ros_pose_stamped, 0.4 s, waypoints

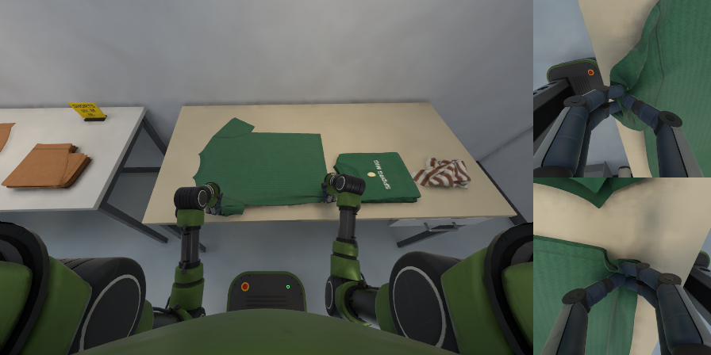R 498 -276 819, 0 0 -100, -98 -21 0, 0, tips 0 -4 140, 12 7 144, -12 8 144. L 420 208 872, 0 0 -100, 96 -27 1, 0, tips 0 6 142, 12 -6 144, -12 -5 143. Base. Head 0 57. Camera 102 0 1606, 54 0 -84, 0 -100 0
right_pose: {position: {x: 0.4978, y: -0.2758, z: 0.8189}, orientation: {x: 0.779, y: -0.627, z: 0.002, w: 0.000}}
right_gripper: {position: 0.0000}
right_thumb: {thumb_x: 0.0000, thumb_y: -0.0040, thumb_z: 0.1400}
right_index: {index_x: 0.0115, index_y: 0.0073, index_z: 0.1440}
right_middle: {middle_x: -0.0115, middle_y: 0.0082, middle_z: 0.1443}
left_pose: {position: {x: 0.4203, y: 0.2081, z: 0.8721}, orientation: {x: 0.796, y: 0.605, z: 0.001, w: 0.003}}
left_gripper: {position: 0.0000}
left_thumb: {thumb_x: 0.0000, thumb_y: 0.0061, thumb_z: 0.1417}
left_index: {index_x: 0.0115, index_y: -0.0063, index_z: 0.1436}
left_middle: {middle_x: -0.0115, middle_y: -0.0046, middle_z: 0.1435}
base: {forward: 0.0000, left: 0.0000, turn_left: 0.000}
head: {pan: 0.001, tilt: 1.002}

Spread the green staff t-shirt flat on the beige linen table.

right_pose: {position: {x: 0.4940, y: -0.2764, z: 0.8190}, orientation: {x: 0.779, y: -0.627, z: 0.002, w: 0.000}}
right_gripper: {position: 0.0096}
right_thumb: {thumb_x: 0.0000, thumb_y: -0.0171, thumb_z: 0.1446}
right_index: {index_x: 0.0115, index_y: 0.0164, index_z: 0.1456}
right_middle: {middle_x: -0.0115, middle_y: 0.0167, middle_z: 0.1459}
left_pose: {position: {x: 0.4203, y: 0.2081, z: 0.8724}, orientation: {x: 0.796, y: 0.605, z: 0.001, w: 0.003}}
left_thumb: {thumb_x: 0.0000, thumb_y: -0.0143, thumb_z: 0.1294}
left_index: {index_x: 0.0115, index_y: 0.0101, index_z: 0.1352}
left_middle: {middle_x: -0.0115, middle_y: 0.0107, middle_z: 0.1353}
base: {forward: 0.0002, left: 0.0005, turn_left: 0.000}
head: {pan: -0.001, tilt: 1.003}
